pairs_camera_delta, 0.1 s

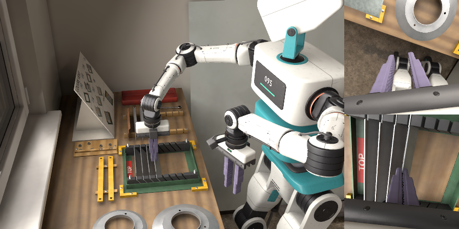R -74 177 1787, 2 85 52, 99 -8 9, 1. L 192 228 1387, 1 85 52, -57 -43 70, 31. Base. Camera 1135, -1 -85 -52

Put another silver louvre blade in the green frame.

R: position x=+0 y=+0 z=+0 rotation rx=-0.1 ry=+0.1 rz=+0.0 grip=+19 | base forward=+0 left=+0 turn_left=+0.0
